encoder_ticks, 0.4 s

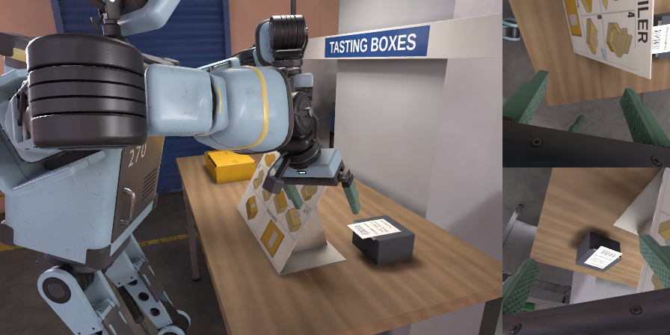R joints 126 47 -113 111 88 -51 4, 520 -166 1050, 36 31 -88, -85 50 -17, 110. L joints 118 13 -80 89 102 -102 -13, 449 13 1164, 1 -1 -100, 100 -1 1, 80. Torso joints 481. Base. Camera 450 -774 1326, -11 94 -31, 99 10 -4
3476,2582,761,3309,3048,1465,2091,110,3396,2199,1133,3055,3205,886,1902,80,481,0,0,2048

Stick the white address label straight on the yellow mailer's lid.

3370,2482,812,3120,3129,1538,1611,110,3397,2199,1134,3056,3206,886,1903,80,481,0,0,2048
